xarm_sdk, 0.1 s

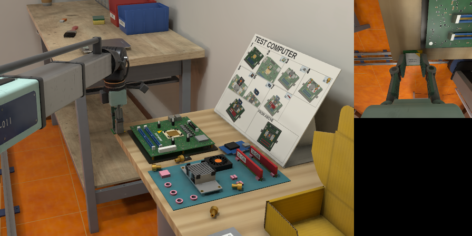R 508 709 15, 0 0 -100, 1 -100 0, 30. Base. Camera 205 -542 628, 34 84 -42, 93 -38 -1
arm.set_servo_cartesian([508.2, 709.2, 14.5, -180.0, -0.1, 0.4])
arm.set_gripper_position(266)
base.move(0.0, 0.0, 0.0)

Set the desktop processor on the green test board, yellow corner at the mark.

arm.set_servo_cartesian([508.2, 709.1, 18.5, -180.0, -0.1, 0.9])
arm.set_gripper_position(0)
